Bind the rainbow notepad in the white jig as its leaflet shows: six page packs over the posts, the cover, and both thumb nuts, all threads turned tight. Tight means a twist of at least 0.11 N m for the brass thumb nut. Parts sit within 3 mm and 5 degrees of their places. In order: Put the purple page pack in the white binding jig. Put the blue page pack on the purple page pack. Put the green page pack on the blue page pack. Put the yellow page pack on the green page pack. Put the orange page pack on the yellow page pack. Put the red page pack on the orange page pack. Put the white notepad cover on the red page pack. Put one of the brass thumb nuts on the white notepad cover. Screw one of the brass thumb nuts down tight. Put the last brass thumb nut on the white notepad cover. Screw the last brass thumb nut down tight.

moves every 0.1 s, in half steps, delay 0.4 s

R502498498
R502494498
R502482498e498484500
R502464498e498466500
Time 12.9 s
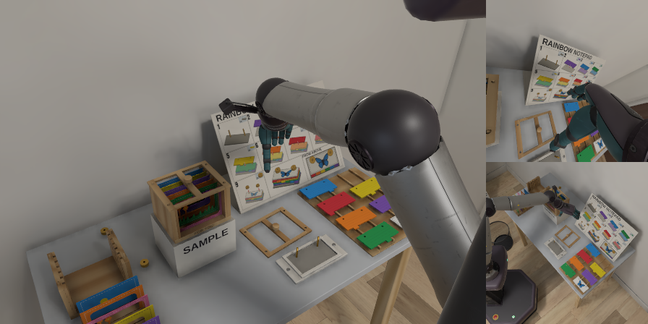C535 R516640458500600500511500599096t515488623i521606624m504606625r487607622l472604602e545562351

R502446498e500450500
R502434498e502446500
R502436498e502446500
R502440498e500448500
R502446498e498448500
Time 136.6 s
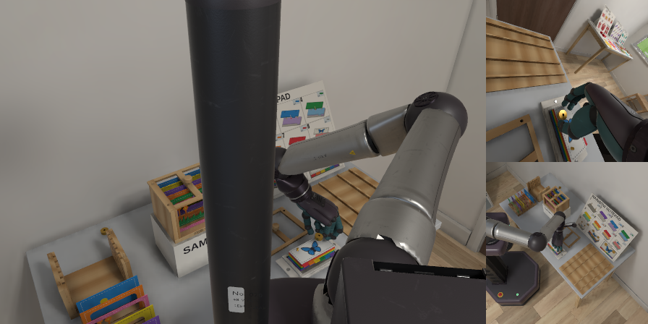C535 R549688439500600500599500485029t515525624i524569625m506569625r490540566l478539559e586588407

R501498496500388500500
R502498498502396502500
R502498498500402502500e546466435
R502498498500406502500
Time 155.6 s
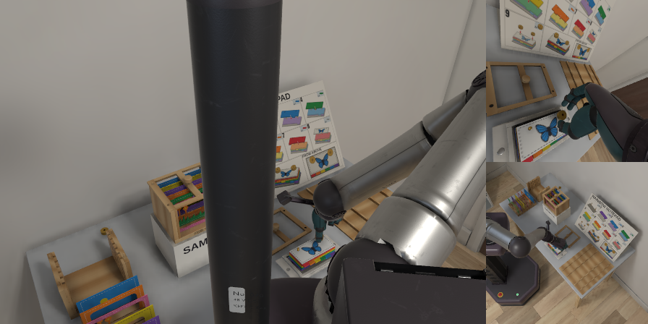C535 R549688439501600499514500599029t515525624i524569625m506569625r490540566l479539560e599570389

R504498499500380502500
R504498499498372502500e509524507
R506498499498368500500
R504498501498366500500
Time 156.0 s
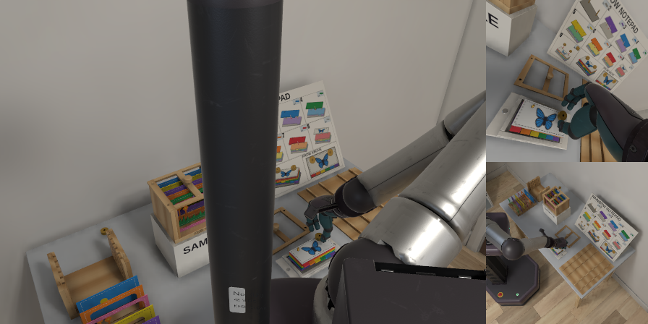C535 R549688439501600500455500589029t515525624i524569625m506569625r490540566l479539560e603566382

R502498502498364500500
R502498502498364500500e461550572
R500498502498364500500
R500498502498366500500
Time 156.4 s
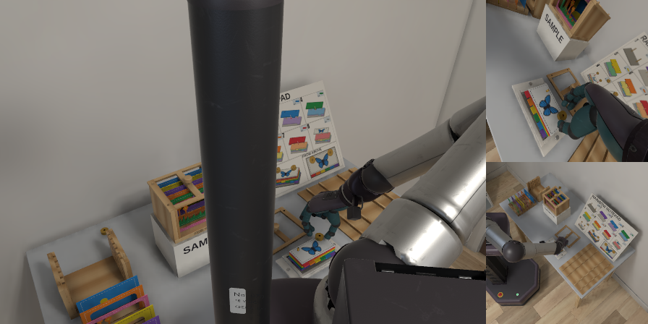C535 R549688439501600500406501534029t515525624i524569625m506569625r490540566l479539560e605569382

R498498502498374500500
R499498504498386500500
R499504504498410500500
R498508502498436498500
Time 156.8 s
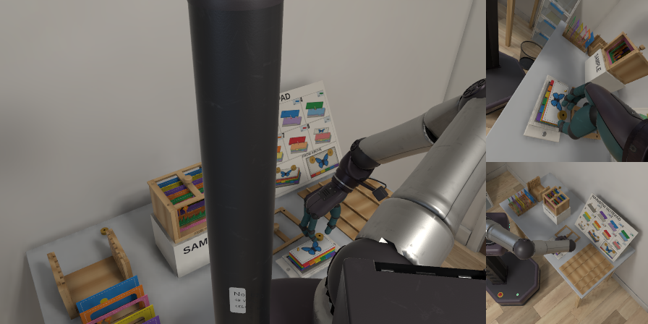C535 R549688438501600501411501454029t515525624i524569625m506569625r490540566l479539560e599577392

R498508500500464498500
R500504500
hold
R500500500500500500500
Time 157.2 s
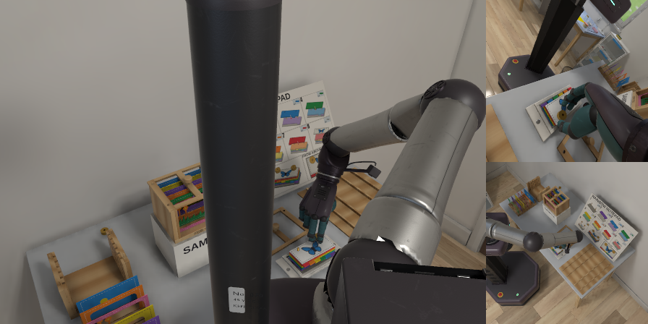C535 R549689439500600500457500410029t515525624i524569625m506569625r490540566l479539560e589582403

hold
hold
hold
R500500498t500504500i500495500m500495500
R500502500m500491500
